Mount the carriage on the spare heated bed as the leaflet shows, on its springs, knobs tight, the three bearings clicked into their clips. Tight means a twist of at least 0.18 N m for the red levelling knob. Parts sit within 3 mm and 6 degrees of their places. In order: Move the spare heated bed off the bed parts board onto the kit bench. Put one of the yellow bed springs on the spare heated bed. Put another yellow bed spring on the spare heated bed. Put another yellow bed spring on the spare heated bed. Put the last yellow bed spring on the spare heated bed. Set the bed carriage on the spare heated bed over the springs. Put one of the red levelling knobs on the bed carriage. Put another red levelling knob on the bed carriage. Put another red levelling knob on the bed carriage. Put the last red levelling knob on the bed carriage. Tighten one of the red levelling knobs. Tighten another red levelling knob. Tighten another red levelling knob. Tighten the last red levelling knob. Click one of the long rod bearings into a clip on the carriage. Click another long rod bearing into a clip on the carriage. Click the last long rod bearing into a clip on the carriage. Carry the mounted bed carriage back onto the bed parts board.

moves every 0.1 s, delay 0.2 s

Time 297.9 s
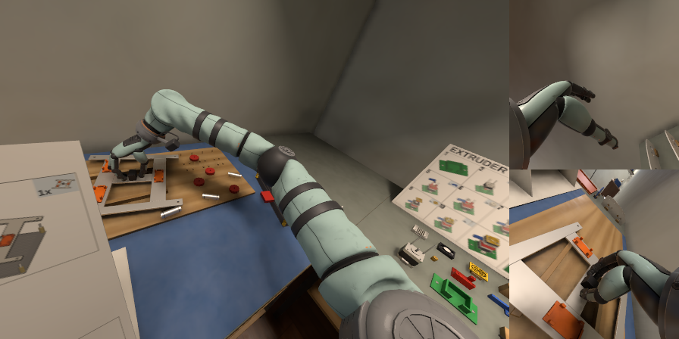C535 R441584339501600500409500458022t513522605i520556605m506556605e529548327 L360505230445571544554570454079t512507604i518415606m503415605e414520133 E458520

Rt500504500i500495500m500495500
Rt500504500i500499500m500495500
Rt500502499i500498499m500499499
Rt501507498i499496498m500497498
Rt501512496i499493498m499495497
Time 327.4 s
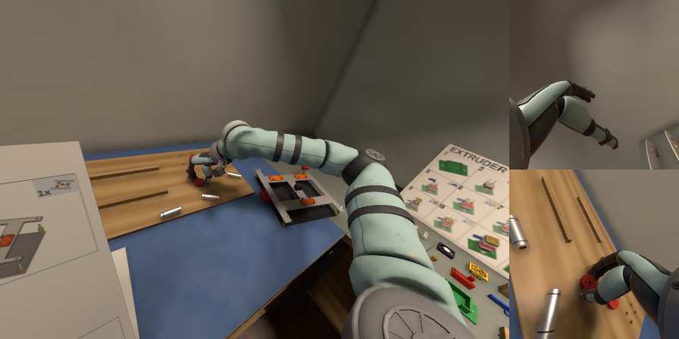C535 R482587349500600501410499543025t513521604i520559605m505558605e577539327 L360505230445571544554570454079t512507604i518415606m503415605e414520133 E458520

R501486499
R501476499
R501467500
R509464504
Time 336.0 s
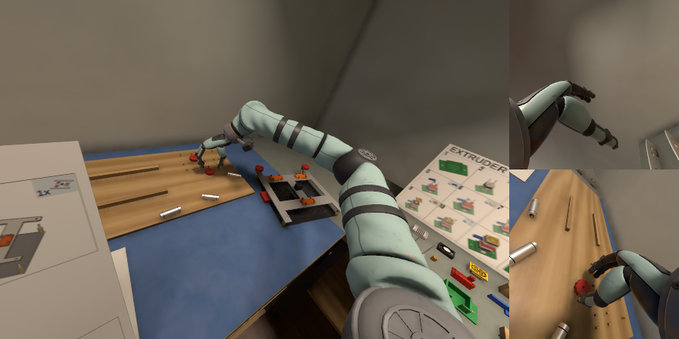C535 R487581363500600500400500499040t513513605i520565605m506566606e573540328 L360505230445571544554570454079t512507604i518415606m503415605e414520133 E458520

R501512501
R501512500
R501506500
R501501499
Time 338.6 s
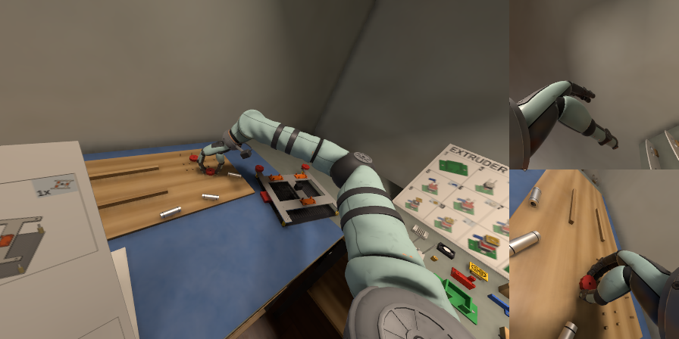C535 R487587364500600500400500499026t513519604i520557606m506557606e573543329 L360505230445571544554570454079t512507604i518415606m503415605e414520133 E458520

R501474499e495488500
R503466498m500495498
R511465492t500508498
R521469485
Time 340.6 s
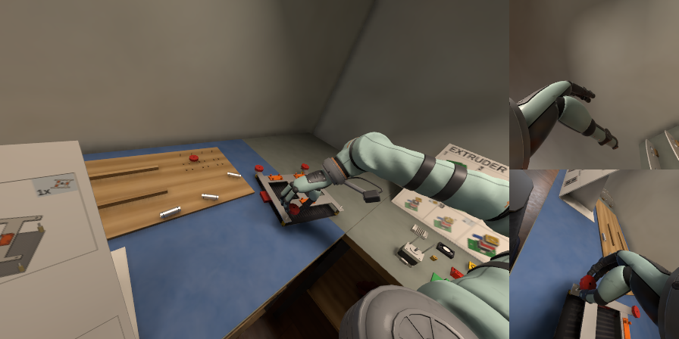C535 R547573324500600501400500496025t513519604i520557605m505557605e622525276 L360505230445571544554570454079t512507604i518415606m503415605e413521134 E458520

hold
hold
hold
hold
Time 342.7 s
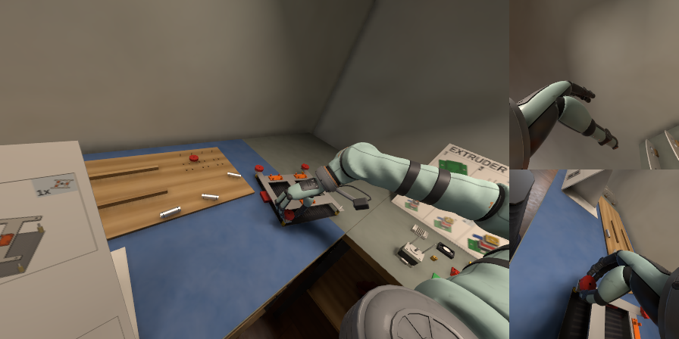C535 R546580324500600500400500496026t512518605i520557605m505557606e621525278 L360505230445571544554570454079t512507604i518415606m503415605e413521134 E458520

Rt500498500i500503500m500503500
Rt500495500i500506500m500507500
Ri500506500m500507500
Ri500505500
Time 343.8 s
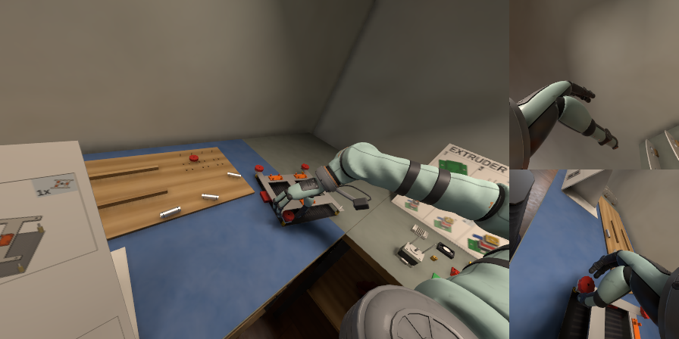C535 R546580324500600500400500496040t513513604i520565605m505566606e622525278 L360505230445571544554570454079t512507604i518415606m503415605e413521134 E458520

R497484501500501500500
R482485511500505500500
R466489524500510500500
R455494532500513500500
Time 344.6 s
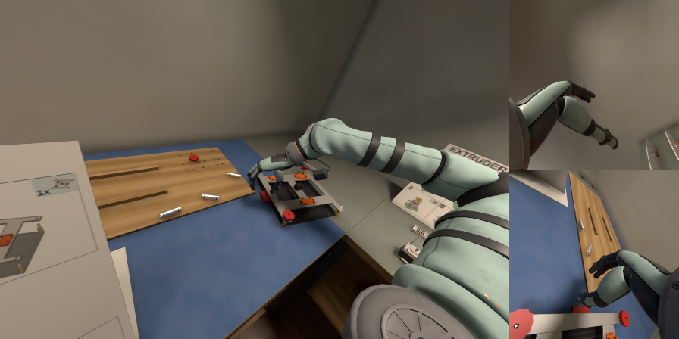C535 R524574340501600499402501517040t513513604i520565605m505566606e611524297 L360505230445571544554570454079t512507604i518415606m503415605e414521134 E458520

R447499535501516501500e453518542
R447499536501516501500e449514536
R447498537502516501500
R448498536502516500500
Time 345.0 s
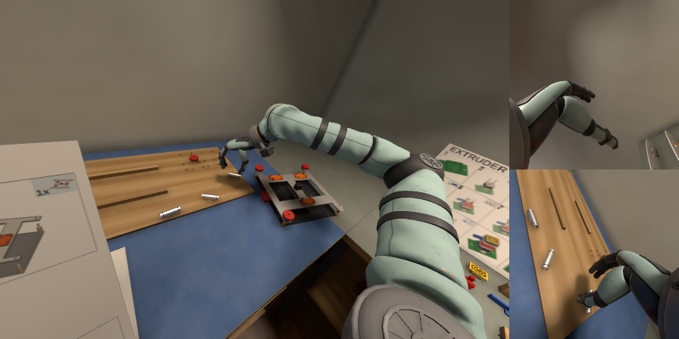C535 R501574356500600498408501540040t513513604i520565605m505566606e593531318 L360505230445571544554570454079t512507604i518415606m503415605e414520133 E458520

R449499535502516500500
R453505532503514501500
R461512527503512501500
R477516516502507500500
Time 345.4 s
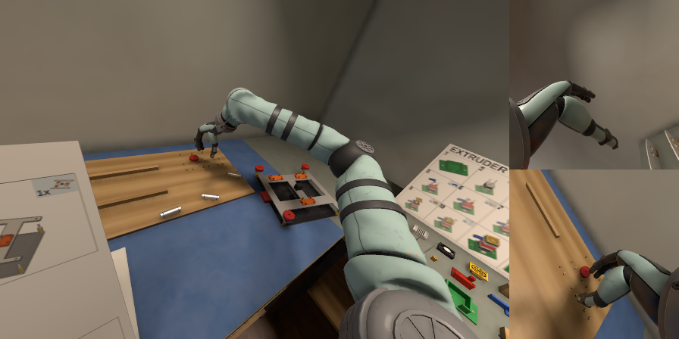C535 R479574372500600498420501560040t513513604i520565605m505566606e568536329 L360505230445571544554570454079t512507604i518415606m503415605e414520133 E458520

R492515505
R500509500502501501500
hold
hold
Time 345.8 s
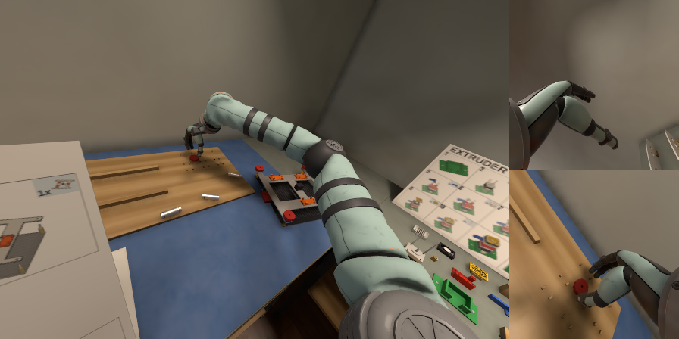C535 R470581378500600500425500567040t513513604i520565605m505566606e555540331 L360505230445571544554570454079t512507604i518415606m503415605e414520133 E458520

R501499500500500500500
hold
R501499499
R501504500
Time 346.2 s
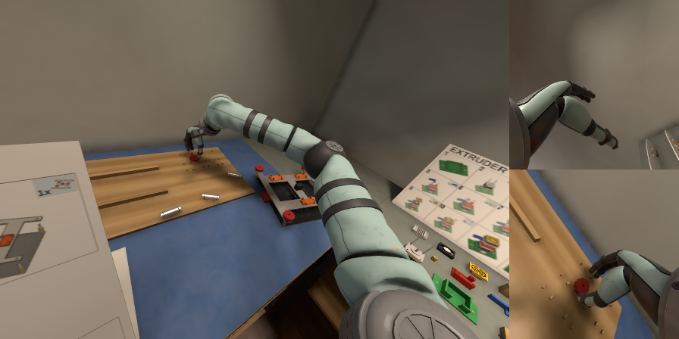C535 R470581378500600500426500567040t513513604i520565605m505566606e555541331 L360505230445571544554570454079t512507604i518415606m503415605e414520133 E458520

R501510501
R501512500
R501511499
R501506499
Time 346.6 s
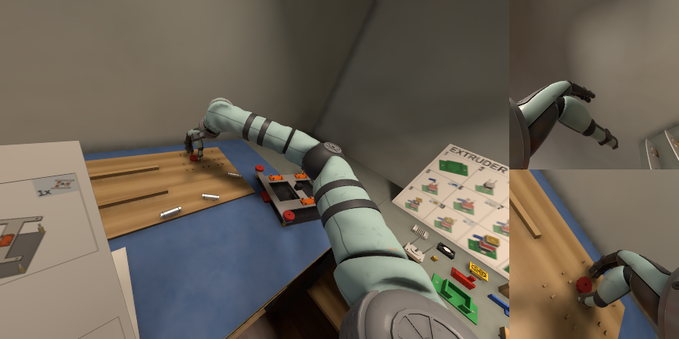C535 R470584378500600500426500567040t513513604i520565605m505566606e555542331 L360505230445571544554570454079t512507604i518415606m503415605e414520133 E458520

hold
R501499499
hold
Rt500503500i500498500m501496499
Rt500505500i500495500m501494499
Rt500505500
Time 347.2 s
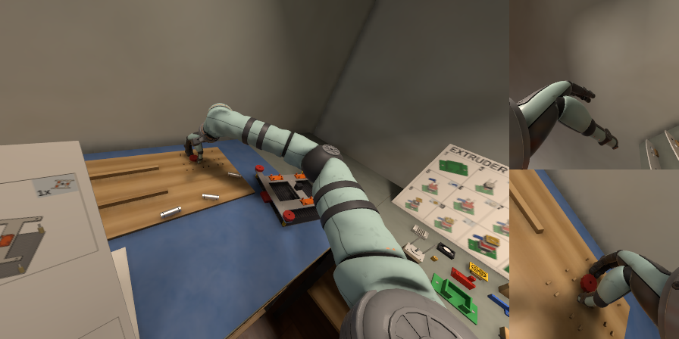C535 R470587378500600500426500567040t513513604i520565605m505566606e555543331 L360505230445571544554570454079t512507604i518415606m503415605e414520133 E458520

Rt500505500i500496500m500495500
Rt500504500i500496500m500496500
Rt500504500i500496500m500496500
Rt499500500i500496500m499500500
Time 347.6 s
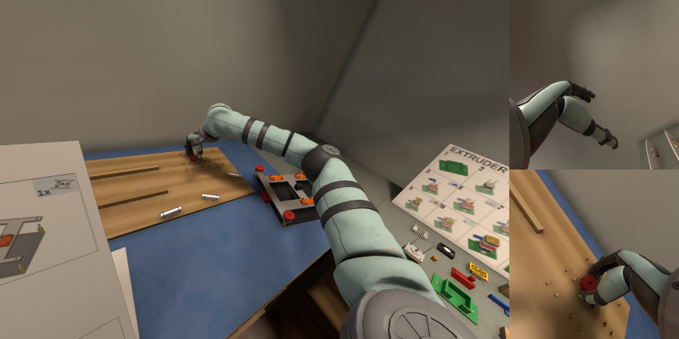C535 R470587378500600500426500567030t513518605i520561605m506560605e555543331 L360505230445571544554570454079t512507604i518415606m503415605e414520133 E458520

Rt500501500i500501500m499500500
Rt500506499i500499500m500498500
Rt501509498i500498499m500497499
Rt500506498
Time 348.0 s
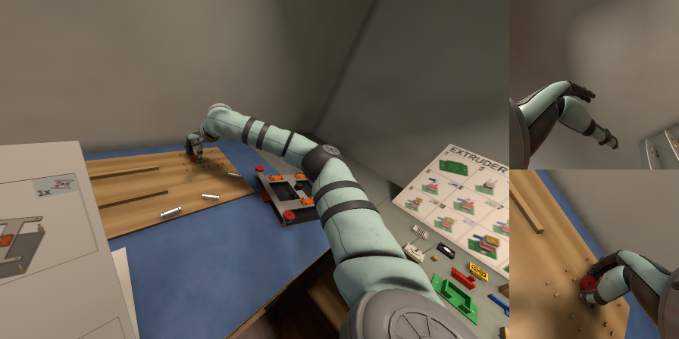C535 R470587378500600500426500567028t513518605i520558605m505559605e555543331 L360505230445571544554570454079t512507604i518415606m503415605e414520133 E458520

Rt500506499i499496500m500496499
R501497500i499496500
R501491499
R502484497e499492499
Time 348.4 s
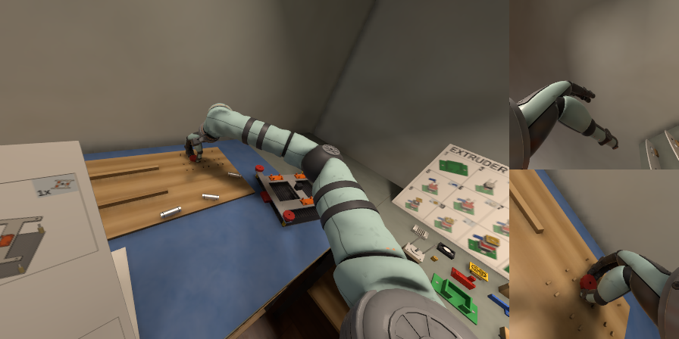C535 R470587378500600500426500567026t513520604i520558605m505558605e555543331 L360505230445571544554570454079t512507604i518415606m503415605e414520133 E458520

R507479490500497500500t501507499e505488499
R513477480500494500500
R522484466500491500500t501508499m500496499
R529493455500488500500t501509498
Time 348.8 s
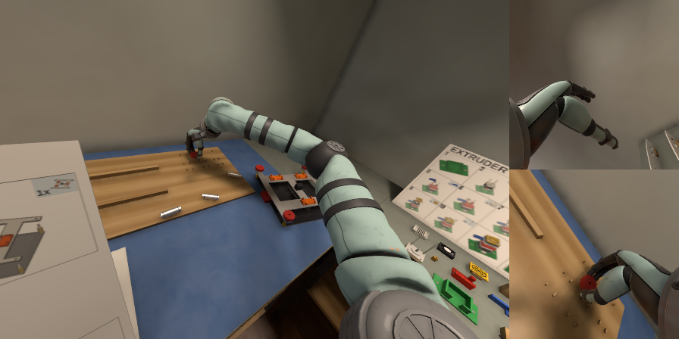C535 R471582376500600500425500566026t513520605i520558606m505558605e557540331 L360505230445571544554570454079t512507604i518415606m503415605e414520133 E458520

R532498450499486500500i500496499
R532499449498486500500
R532499449499486499500t500508498
R532499450499486499500
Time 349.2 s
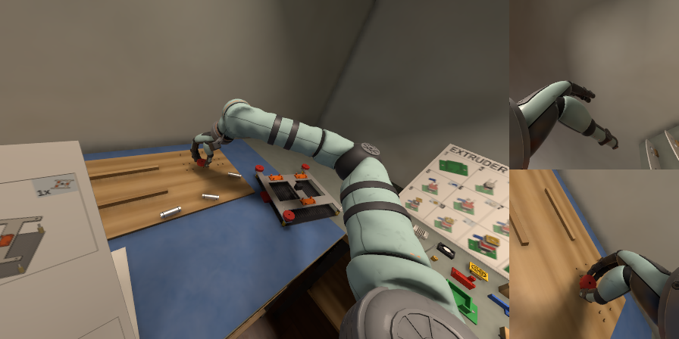C535 R482578359499600502415498552025t513520605i520558606m505558605e574536327 L360505230445571544554570454079t512507604i518415606m503415605e414520133 E458520

R530499453498487499500
R526499459498489499500
R519499470499492500500
R512499481499495500500
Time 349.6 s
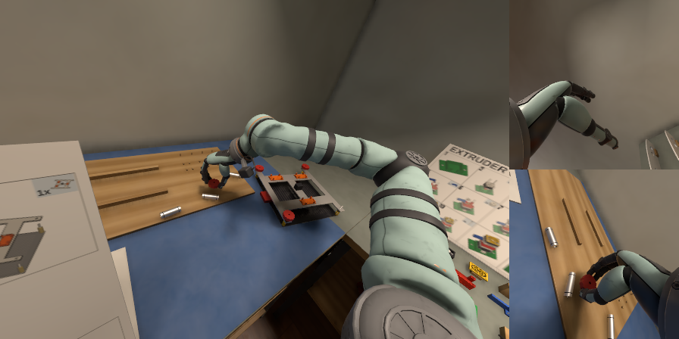C535 R495578338499600502406499534025t513520604i520558605m505558605e591532319 L360505230445571544554570454079t512507604i518415606m503415605e414520133 E458520

R506499491
R502499497499499499500
hold
R500498499499499500500
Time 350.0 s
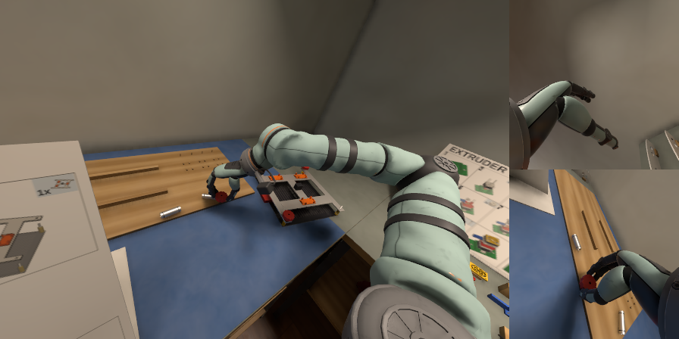C535 R501578329499600501404499527025t513520604i520558605m505558605e597530315 L360505230445571544554570454079t512507604i518415606m503415605e414521134 E458520

hold
R501499499
R501498499 L501497499
R501492499e500496500 L502491497e502492500
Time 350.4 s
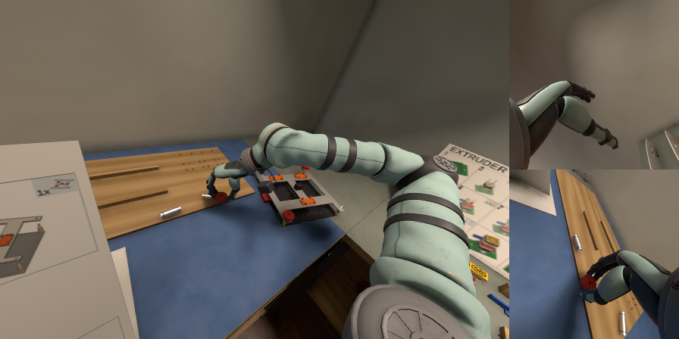C535 R501578329500600500403500525025t513520604i520558605m505558605e597530315 L360505230445571544554570454079t512507604i518415606m503415605e414520133 E458520

R502483499501500501500e500489499 L503483496501500501500e506480497
R502475498e501484499 L504475496e504473497
R502471497e499484501 L504471497e499473500
R501473499e498485501 L502473498e495478502
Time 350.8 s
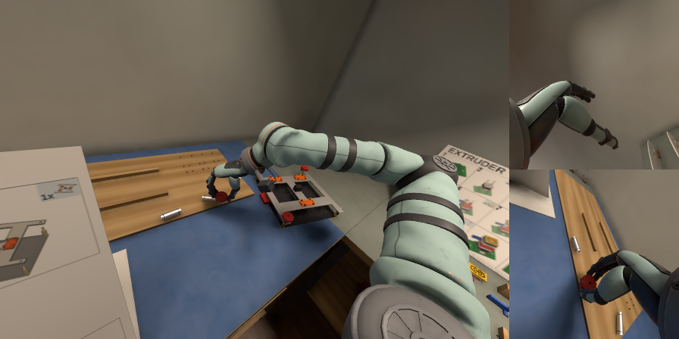C535 R500578330499600500403499525025t513520604i520558605m505558605e597530315 L359504230445570545554571455079t512507604i518415606m503415605e415519133 E458520

R500479501e498486501 L500479500e493483502
R500482501501501500500e498487501 L499482501e492485502
R500480500e498487500 L499480501e490487503
R500480499500500500500e497487501 L500480500e489490505
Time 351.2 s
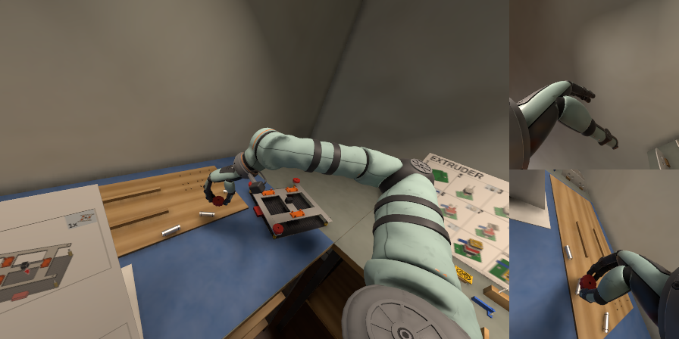C532 R493580336499600501403499524025t513520604i520558605m505558605e590537323 L355506234444570544554571456079t512507604i518415606m503415605e410522139 E458520

R500485499e496491501 L499485501e489493506
R500493501e497496502 L498493502499500499500e491495504
R500499501500500499500e497500502 L498500501e494500503
Re497503502
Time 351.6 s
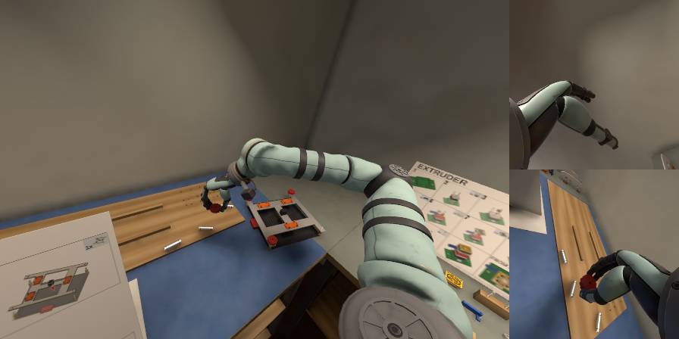C530 R488585342499600501403499524025t513520604i520558605m505558605e584543329 L349511239444570544555571456079t512507604i518415606m503415605e403529145 E458520

R501499500500500500500
R501496500
hold
B500497499
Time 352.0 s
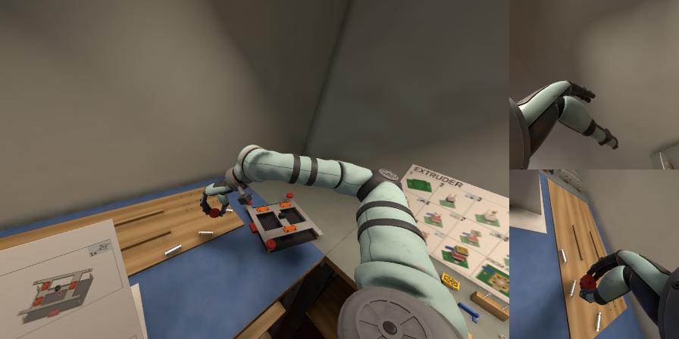C529 R486588343500600500403500523025t513520604i520558605m505558605e583546331 L348514241445571543556570456079t512507604i518415606m503415605e401532146 E458520

B498488495
B496476489
B494465483
B492454478
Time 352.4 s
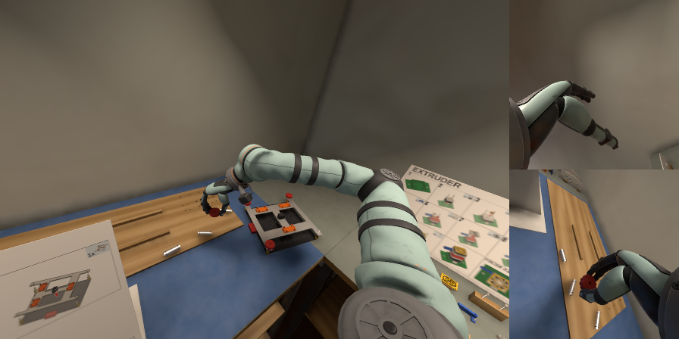C529 R487588343500600501403500523025t513520604i520558605m505558605e584546332 L348515241445571543556570456079t512507604i518415606m503415605e403531147 E458520

B491446475
B490442473
B489439471
B489439471
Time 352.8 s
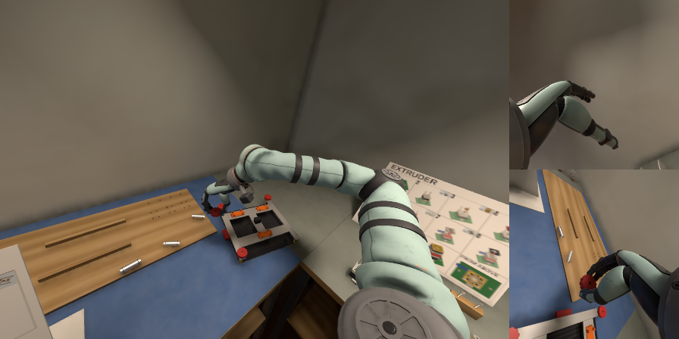C529 R487588343500600500403500524025t513520604i520558605m505558605e584546330 L348514241444571543555570456079t512507604i518415606m503415605e401532146 E458520

B490443473
B491449476
B493456480
B495467484
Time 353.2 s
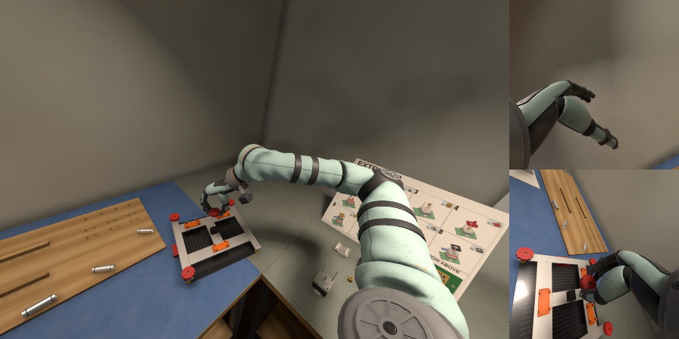C529 R486588343500600500403500523025t513520604i520558605m505558605e582546330 L348514241444571543555570455079t512507604i518415606m503415605e401531145 E458520

B497479490
Rt501508499i499496499m500495498 L496501495
hold
hold
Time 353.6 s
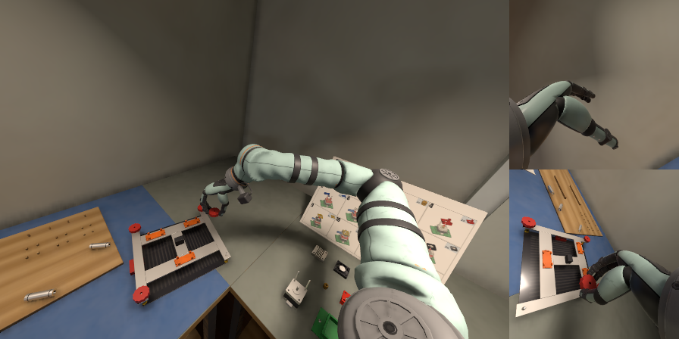C529 R486588342499600500403499524025t513520604i520558605m505558605e581546329 L347513241444571543555570455079t512507604i518415606m503415605e399531145 E458520

hold
hold
hold
hold
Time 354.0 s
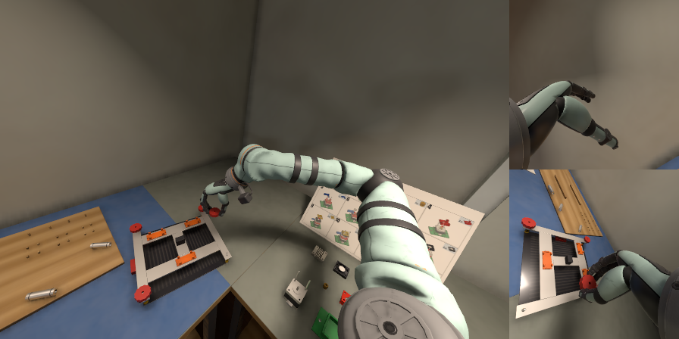C529 R487588343500600501403500523025t514520605i520557605m505557605e583546331 L348514241445571543556570456079t512507604i518415606m503415605e402532147 E458520

hold
hold
E508503
E532511
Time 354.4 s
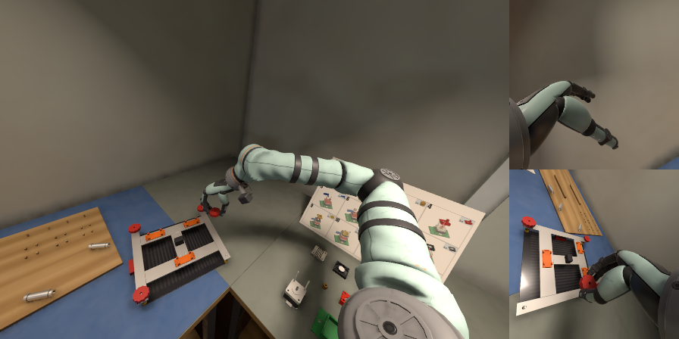C529 R486588343500600500403500523025t514520605i520557605m505557605e582546330 L348514241444571543556570456079t512507604i518415606m503415605e401532146 E458520

E564521
E590530
E598533
E585528
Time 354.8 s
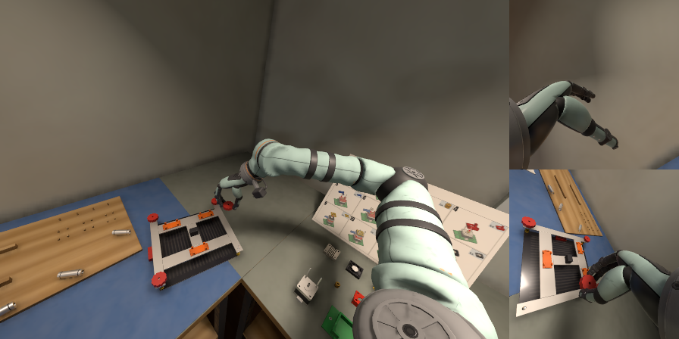C532 R500587344500600500406500534025t514520605i520557605m505557605e594545321 L350513259450571549550570450079t512507604i518415606m503415605e392530159 E465522

E554518
hold
hold
hold
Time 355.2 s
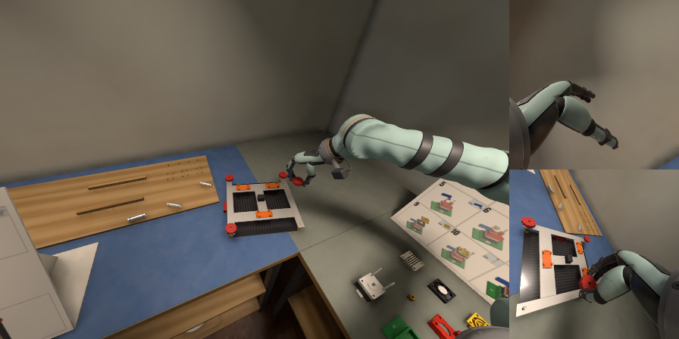C541 R543583339500600500425500566025t514520605i520557605m505557605e622542283 L372510313471571564528570435079t512507604i518415606m503415605e375527204 E486529

hold
hold
hold
R502503494500499500500
R503509487500497500500
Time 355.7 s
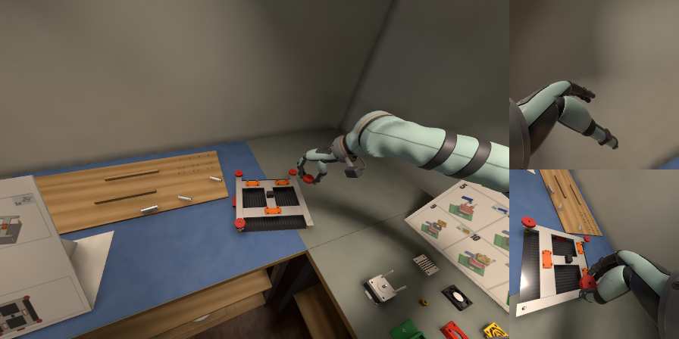C542 R546583337500600500427500568025t514520605i520557605m505557605e623541279 L375509317473571565526570434079t512507604i518415606m503415605e374527209 E488530

R505516479500495500500
R507522472500494500500
R507525469500493500500
R507524471500493500500
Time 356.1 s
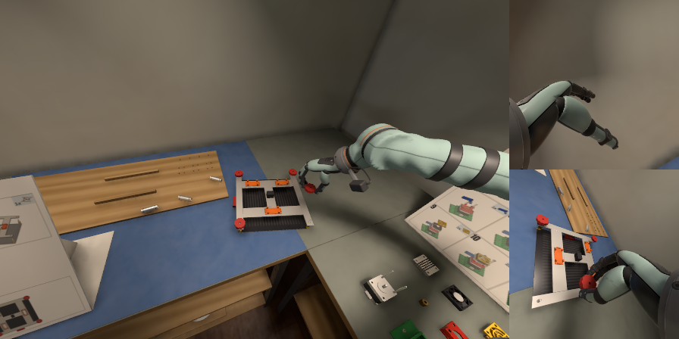C542 R548589331500600501424500564025t514520605i520557605m505557605e626541275 L375509317473571565526570434079t512507604i518415606m503415605e374527209 E488530

R505519477499495500500
R503512485499496500500
R502505492
hold
